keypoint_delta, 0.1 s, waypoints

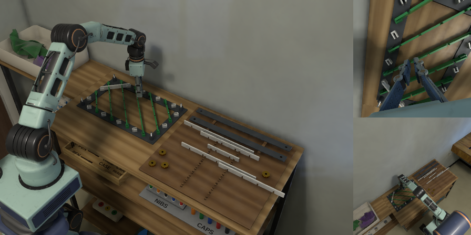R -172 1068 1346, -1 100 1, -3 1 -100, 12. Base. Camera 1147, 0 67 74, 100 0 0

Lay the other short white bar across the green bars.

R540500465500500500500500500 B500500500
